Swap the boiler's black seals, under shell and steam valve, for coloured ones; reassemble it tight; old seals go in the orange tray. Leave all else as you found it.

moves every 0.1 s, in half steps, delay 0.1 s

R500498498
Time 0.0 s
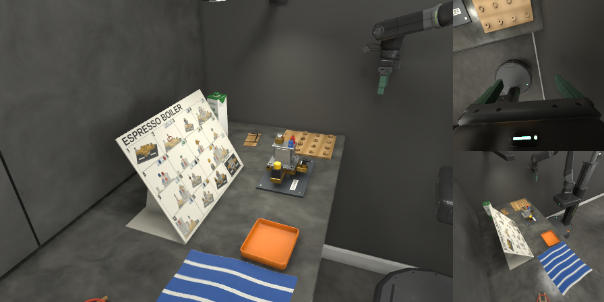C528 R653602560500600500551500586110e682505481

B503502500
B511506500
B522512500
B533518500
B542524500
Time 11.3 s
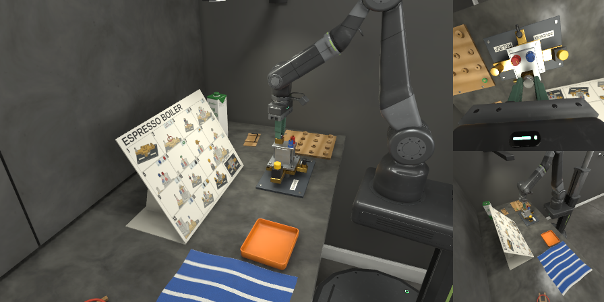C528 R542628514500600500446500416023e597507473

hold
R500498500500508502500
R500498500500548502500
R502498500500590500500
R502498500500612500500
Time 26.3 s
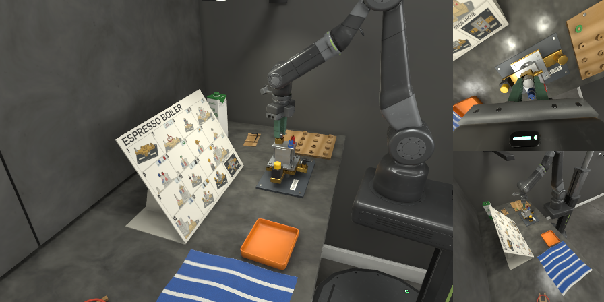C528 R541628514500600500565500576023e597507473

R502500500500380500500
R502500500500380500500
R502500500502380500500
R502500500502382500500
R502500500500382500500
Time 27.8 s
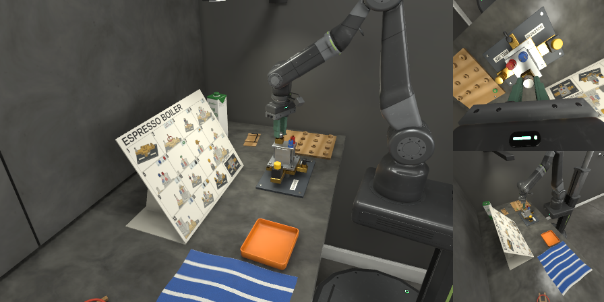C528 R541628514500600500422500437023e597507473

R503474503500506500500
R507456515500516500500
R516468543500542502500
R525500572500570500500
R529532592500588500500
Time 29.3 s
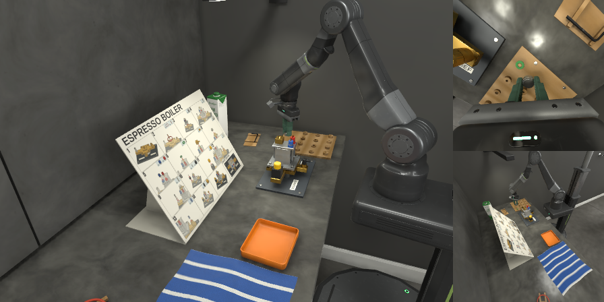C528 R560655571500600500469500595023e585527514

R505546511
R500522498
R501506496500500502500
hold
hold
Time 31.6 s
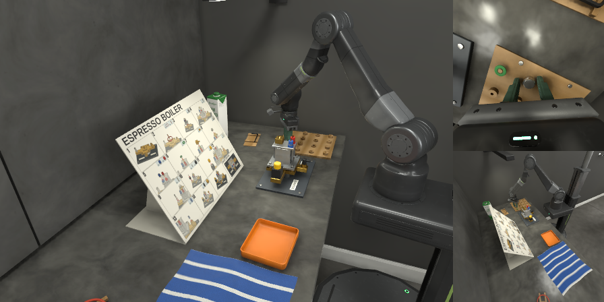C528 R561665576500600500487500599036e583533520

R487426454500544500500
R478430421500574500500
R471430400500592500500
R467430395500600500500
R467428393498604500500
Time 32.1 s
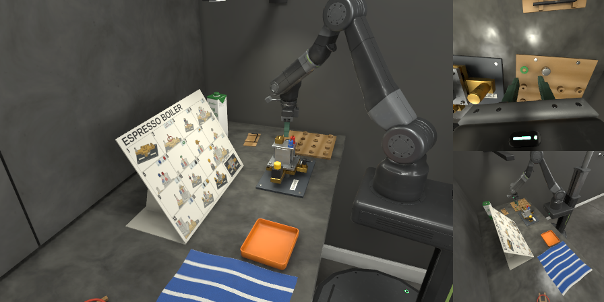C528 R557648562500600501533500594039e587521505

R467428393498604500500
R467428395498602500500
R467430395498602500500
R471440400498596500500
R473452408498590500500
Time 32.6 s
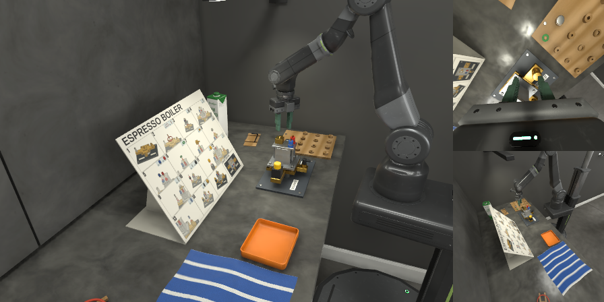C528 R548629534500600501596500528039e595510482

R474468414498584500500
R476482423498574500500
R487492452498546500500
hold
hold
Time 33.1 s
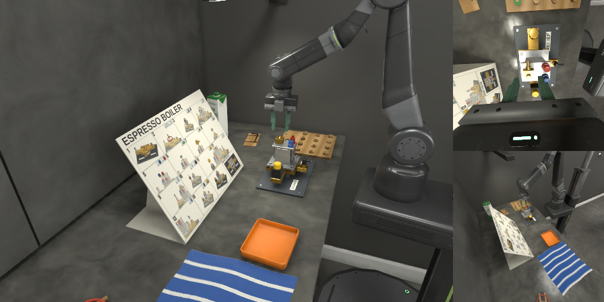C528 R541622514500600500592500462039e601506471

R500500500500500500500
hold
hold
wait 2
R502498501
R502500501
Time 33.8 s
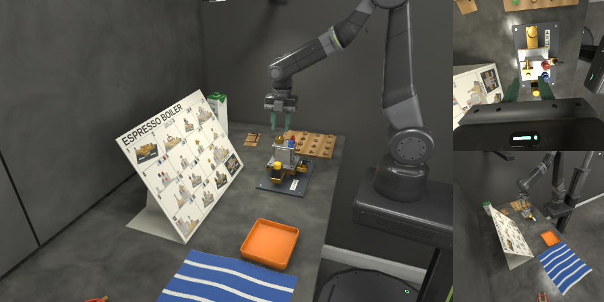C528 R541622513500600500592500461039e601506471

hold
R502500500
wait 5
R502522500
R502544500
R500554500
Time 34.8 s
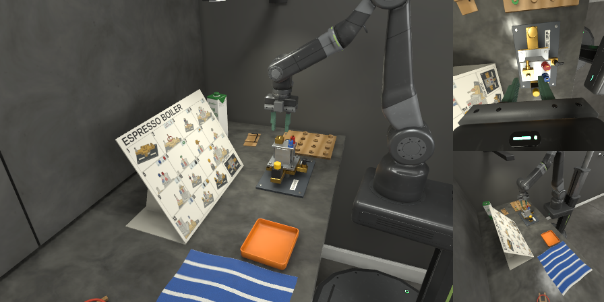C528 R542623514500600500592500461039e600506472

R500548500
R502530500
hold
hold
R502498500500500502461
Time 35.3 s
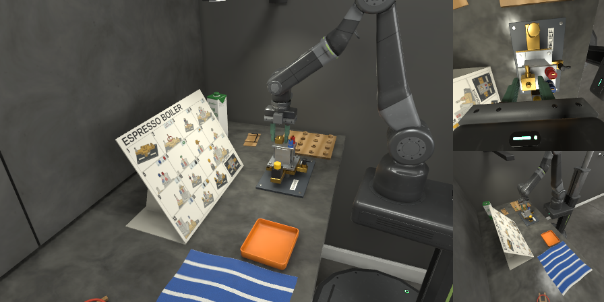C528 R541633514500600500592500461039e593509474

hold
hold
hold
hold
hold
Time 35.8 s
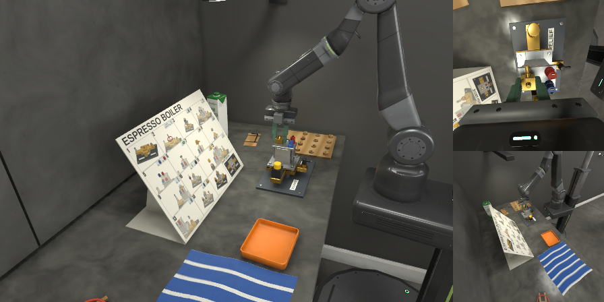C528 R542633514500600500592501461028e594509474

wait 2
R502470500
R502444501
R506434509
R510444524
R518470551
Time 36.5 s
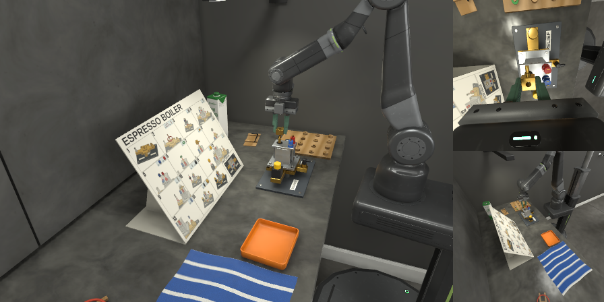C528 R542623515499600500592501461028e600506472

R525502574
R532530593
R536548603
R537554608
R537556608
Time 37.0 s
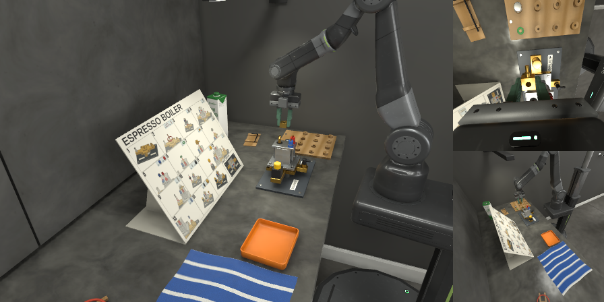C528 R550628538499600500592500461028e597509482

R539556608
R539556608
R537554608
R537554608
R539554608
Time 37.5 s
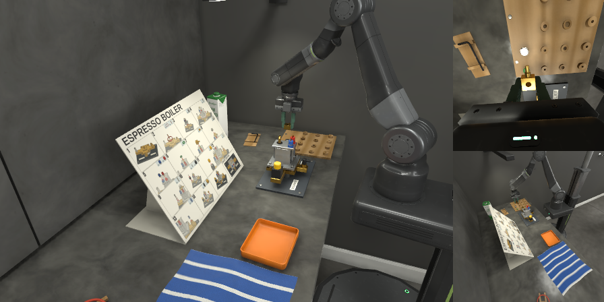C528 R559643567499600500592500460028e590519504

R538558604
R530568587
R521576565
R512564532
R504544509
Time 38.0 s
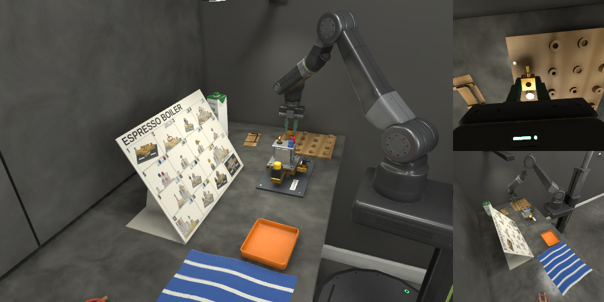C528 R568661590499600500592500460028e588535526

R500520498
hold
hold
R500500498500500500510
hold
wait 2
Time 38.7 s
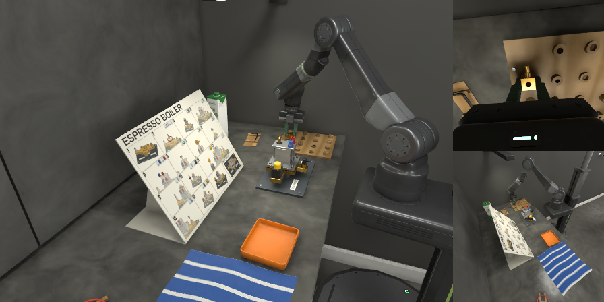C528 R568665590500600500592500461028e586539529

hold
hold
R501498496
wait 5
R499496496
hold
hold
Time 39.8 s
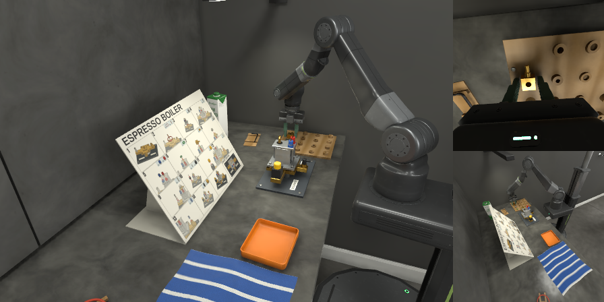C528 R568665590500600500592501461038e586539529

hold
R501468494500498500500
R496440482500492500493
R484430450500472500500
R473440418500452500500
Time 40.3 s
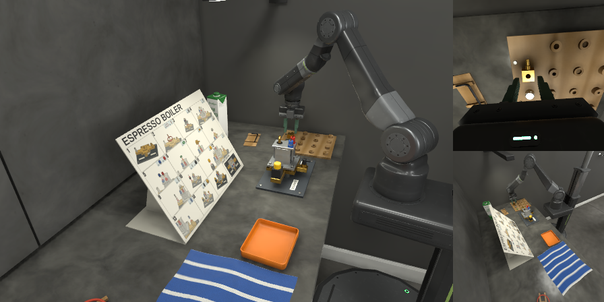C528 R566656585499600500595501469031e588532522

R466440397500442500500
R465440391500438500500
R464438389500436500500
R464438389500436498500
R464438389500436498500
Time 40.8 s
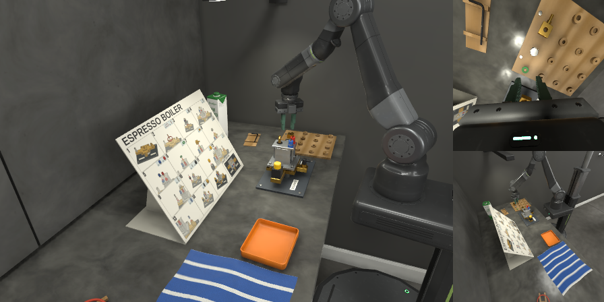C528 R557641560499600501598500519031e590520504

R464440389498434500500
R464438389498434500500
R465440391500436500500
R468452397500440500500
R470468404498444500500
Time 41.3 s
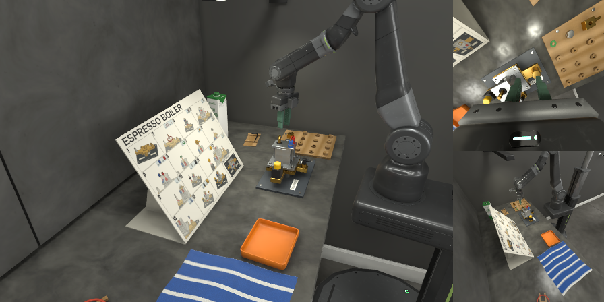C528 R548626532500600501570499571031e597509482

R471482412498448499500
R474492422498454500500
R485498452498472500500
R496500482
hold
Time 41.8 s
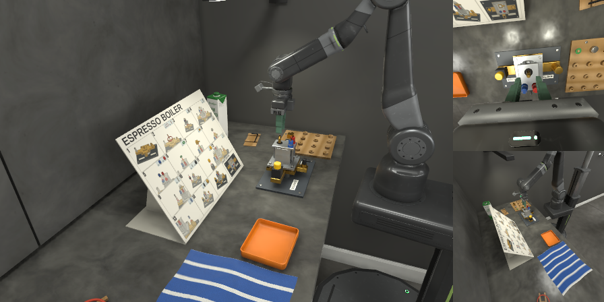C528 R542622513500600500540500592031e601506471

R500498500
R500498500500500500500
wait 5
R502500501
hold
R502500500
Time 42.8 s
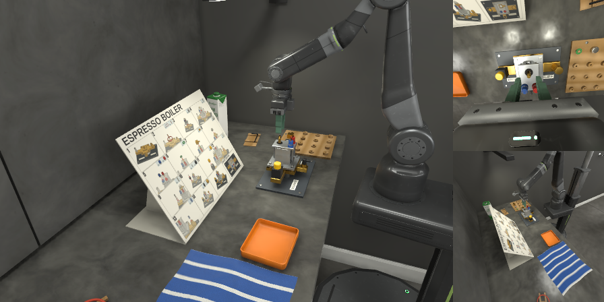C528 R541622514500600500540500592031e600506472

hold
hold
R502522500
R502544500
R500550500
R500544500
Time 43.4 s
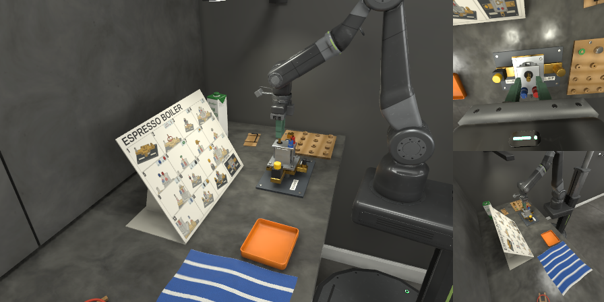C528 R542629514500600500540500592031e597507473

R502536500
R502524500
R502512500
hold
R502502500500500500494
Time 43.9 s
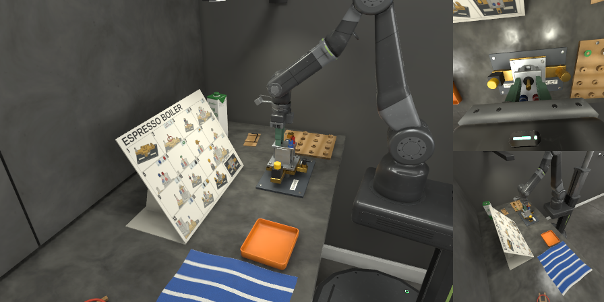C528 R541635514500600500540500592031e592509475

hold
hold
R502502500500500500494
hold
R502502500500500500494
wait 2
R502488500
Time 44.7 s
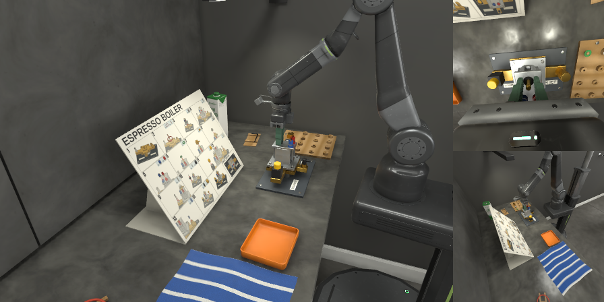C528 R541635514500600500540500592022e592509475

R502472500
R502460500
R501456498
R501448494500498500500
R500446482500496500500
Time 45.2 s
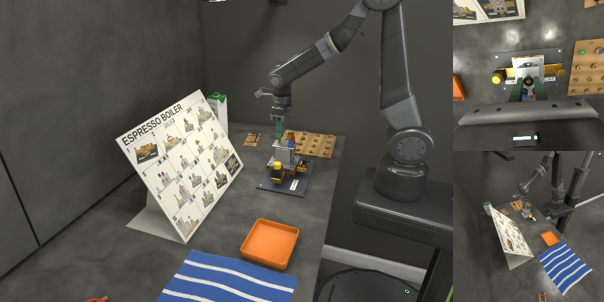C528 R541627514500600500540500592022e597507473

R494466454500492500500
R487494425500486500500
R481520400500480500500
R480532386500476500500
R478536380498474500500
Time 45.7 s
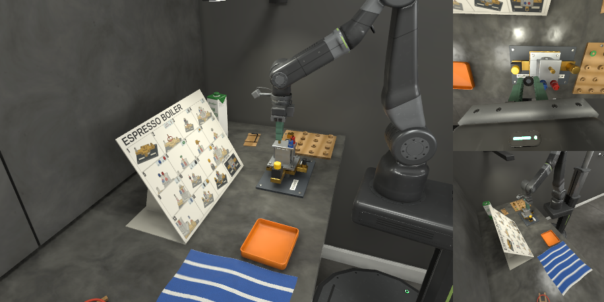C528 R538624496500600501528499596022e602505466

R478536380498476500500
R481536381498476500500
R481538381498476500500
R478538380498476500500
R478538380498474500500
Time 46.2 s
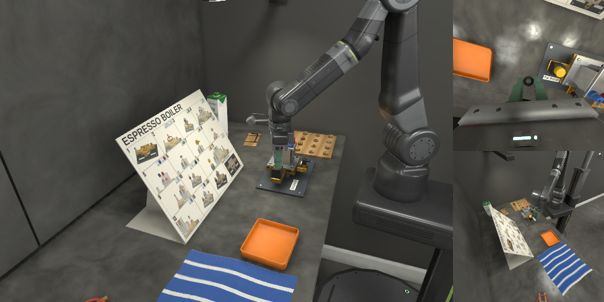C528 R532634464500600501506499600022e596507456

R478536380498474500500
R479536382499476502500
R479536382498476500500
R477536382498476500500
R478536388498476500500
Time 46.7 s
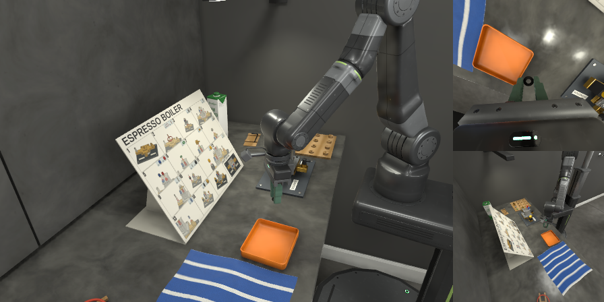C528 R526643432500600501483499599022e585512441

R483532401498480500500
R490518441498488500500
hold
hold
R500500502
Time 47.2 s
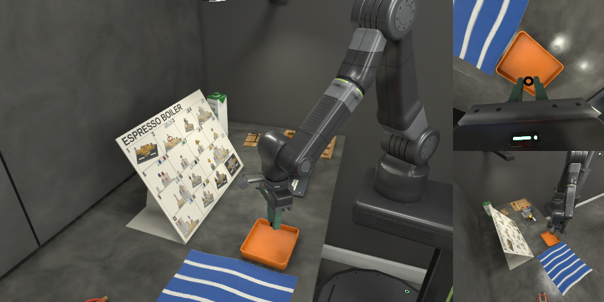C528 R523649416500600500471500596022e580518430

R500500500
hold
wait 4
R500498502
R501498504
hold
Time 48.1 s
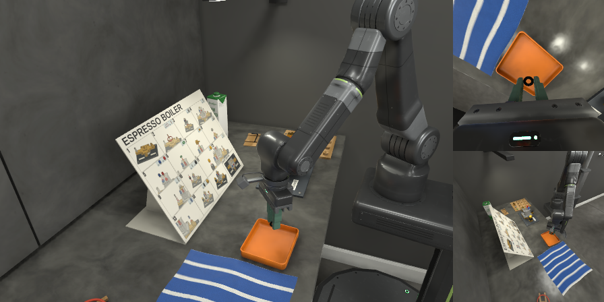C528 R523649416500600500472500596022e580518430

hold
hold
R498528500
R494558501
R493572504
R493568504499502502500
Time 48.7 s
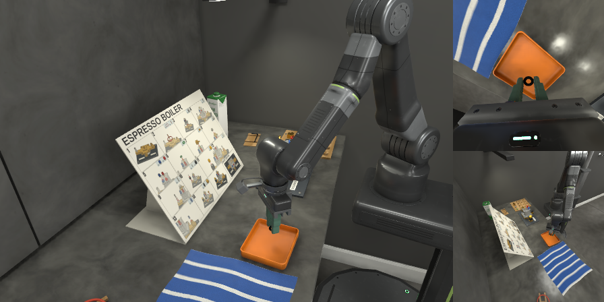C528 R522655416500600501472500596022e575521428

R497554503
R500536502500500500510
R502516501500500500509
hold
hold
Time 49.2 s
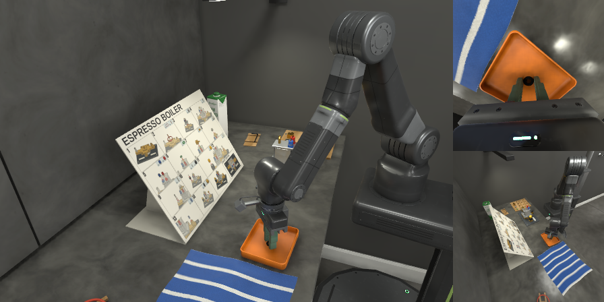C528 R521667416500600500472500596032e567529424

hold
hold
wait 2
R501464504
R501432514500498500500
R503428549499492502500
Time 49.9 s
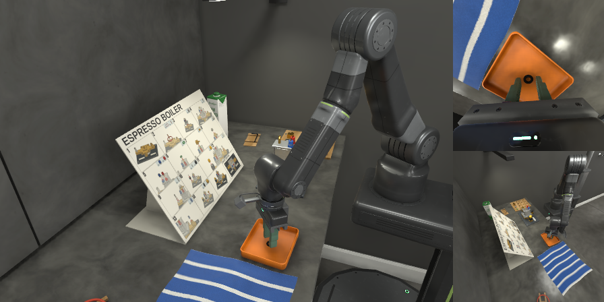C528 R521662417500600500472500596031e569527425

R505446583499486504494
R502456608497482507500
R502458616498480509500
R503460620498480509497
R503460620497480507500
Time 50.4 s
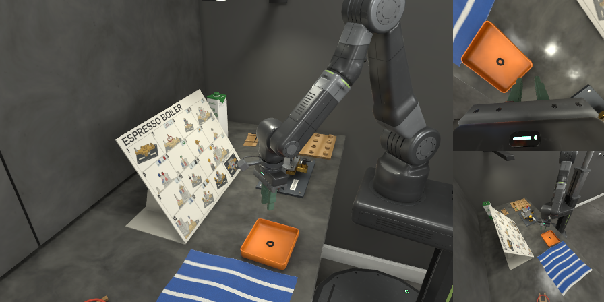C528 R521649441494600497459500591022e578516441

R503458620497480507500
R503458620496480507500
R506458622496480507500
R504458622497480507500
R503458620497480507500
